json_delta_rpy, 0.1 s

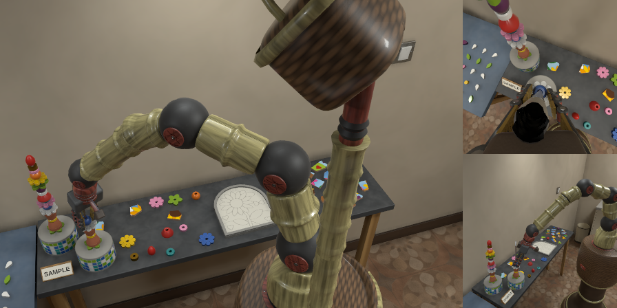R 730 -104 946, 30 -17 -94, -49 -87 0, 33. Base. Camera -21 705 2047, 24 -73 -64, -95 -30 -1

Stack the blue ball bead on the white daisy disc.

{"arm": {"grip": 0.36}}
